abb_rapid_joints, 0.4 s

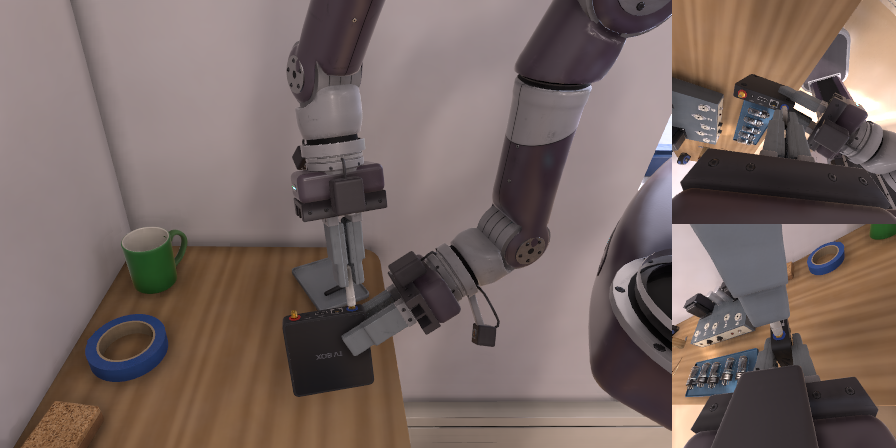R joints -46 40 64 77 -14 -61 21, 350 180 142, 42 75 -50, 72 -62 -32, 25. L joints -7 32 29 94 -8 46 164, 373 171 218, -33 14 -93, -49 -87 5, 7. Torso joints 853. Camera 101 486 553, 57 -61 -54, -72 -69 3
T_ROB_R: MoveAbsJ [-46.0,40.0,63.6,77.3,-14.4,-60.6,21.1], vmax, fine, tool0;
T_ROB_R: g_MoveTo 24.6;
T_ROB_L: MoveAbsJ [-7.4,32.1,28.9,93.5,-7.6,46.0,163.7], vmax, fine, tool0;
T_ROB_L: g_MoveTo 7.5;
Set_torso [853.0];

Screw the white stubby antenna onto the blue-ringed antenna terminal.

T_ROB_R: MoveAbsJ [-46.0,39.9,63.6,77.3,-14.5,-60.6,21.1], vmax, fine, tool0;
T_ROB_R: g_MoveTo 14.9;
T_ROB_L: MoveAbsJ [-7.5,32.5,28.2,94.0,-7.6,45.8,123.1], vmax, fine, tool0;
T_ROB_L: g_MoveTo 0.0;
